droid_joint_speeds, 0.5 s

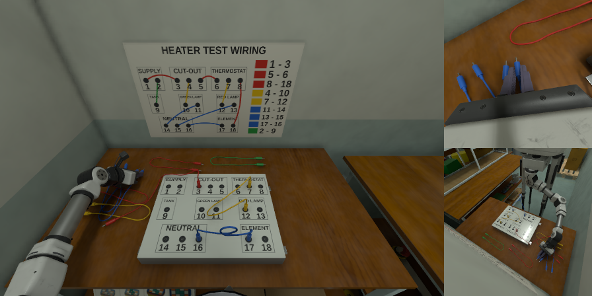R joints -86 72 87 80 85 46 33, 810 367 16, 72 -21 -67, -28 -96 0, 12. Torso joints 671. Base. Head 0 39. Camera 256 0 614, 78 0 -63, 0 -100 0

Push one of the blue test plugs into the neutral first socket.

[0.15, 0.55, -0.10, 0.00, -0.18, 0.57, -0.33, 1.00, 0.000, 0.000, 0.000, 0.000, 0.00, 0.00]
